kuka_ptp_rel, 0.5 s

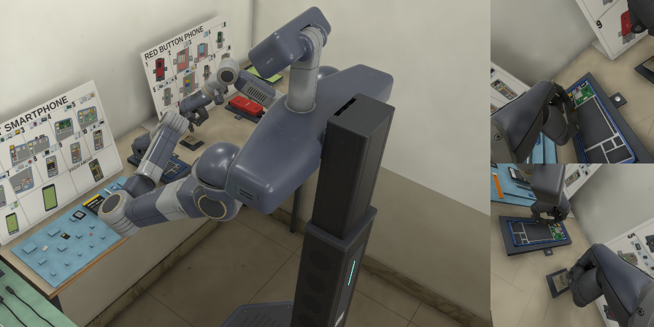R joints 47 50 -58 101 55 -85 -7, 509 -158 69, 1 1 -100, 77 64 1, 0, tips 21 44 80, 17 47 124, 6 44 74, -10 40 66, -22 39 60. L joints 16 60 -76 93 23 -89 64, 530 14 27, 3 4 -100, -100 0 -3, 2, tips 18 -34 107, 19 -58 108, 7 -44 64, -10 -43 57, -22 -41 52. Torso joints 537. Base. Camera -434 849 1078, 45 -62 -64, -79 -61 4

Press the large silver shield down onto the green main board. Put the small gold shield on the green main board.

R: PTP_REL {A1 9.19, A2 -0.75, A3 1.19, A4 2.76, A5 5.01, A6 -3.45, A7 -6.30}
L: PTP_REL {A1 -10.34, A2 3.74, A3 2.56, A4 -14.03, A5 1.29, A6 3.81, A7 0.97}
L: GRIP(0.0)
L: SET_thumb({thumb_x 0.2, thumb_y -1.7, thumb_z -0.7})
L: SET_index({index_x 0.2, index_y -0.3, index_z 1.0})
